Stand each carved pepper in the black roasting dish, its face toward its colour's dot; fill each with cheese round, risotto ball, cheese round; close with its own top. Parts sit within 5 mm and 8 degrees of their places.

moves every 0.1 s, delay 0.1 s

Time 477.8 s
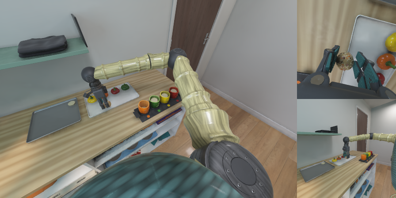C545 R428634366499600501452499588050e543567390 E471545

R561486499e560494495
R561485499e560495492
R560486499e562498490
R556487500499500499500e557498487
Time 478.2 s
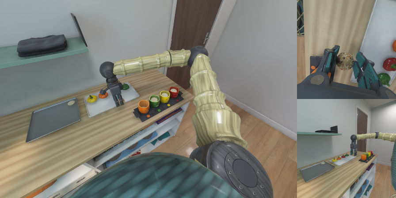C545 R455627365499600501452499588050e570563388 E471545

R552489499e554499485
R548493499e549502484
R544495500e545504484
R539500499
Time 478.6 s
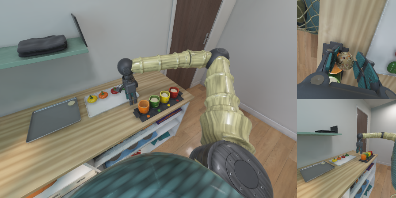C545 R477623365499600501452499587050e594563382 E471545

R533504499
R524510500
R514516500
R506518500
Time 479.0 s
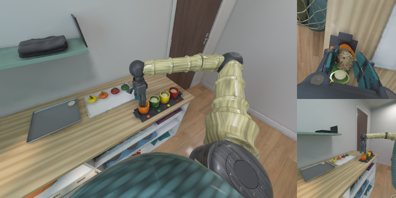C545 R490627365500600500452500587050e609566375 E471545

R501515500e502508500
R500510499e499509501
R500507499e500504500
hold
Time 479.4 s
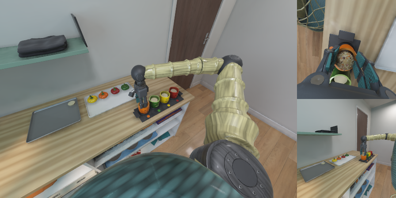C545 R491632365500600500452500588050e610570375 E471545

hold
hold
hold
R500500500500500500540
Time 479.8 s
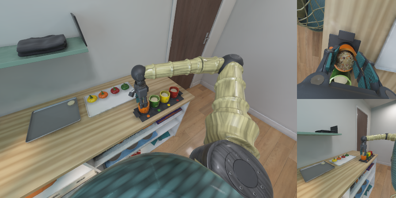C545 R491632365500600500452500588050e610568375 E471545

R500500500500500500540
R499500500500500500540
R499500500500500500535
hold
